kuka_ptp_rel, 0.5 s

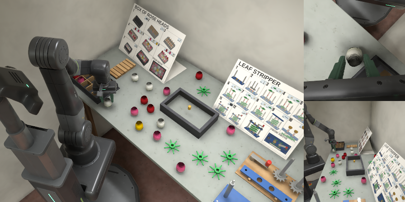R joints -5 10 122 0 48 -10, 323 -44 57, 0 0 -100, -26 97 0, 40. Torso joints 346. Base. Camera -513 -497 1151, 62 16 -77, 25 -97 0

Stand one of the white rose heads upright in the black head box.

PTP_REL {A1 -8.12, A2 -3.61, A3 -7.75, A4 -0.02, A5 11.37, A6 8.12}
GRIP(35.5)
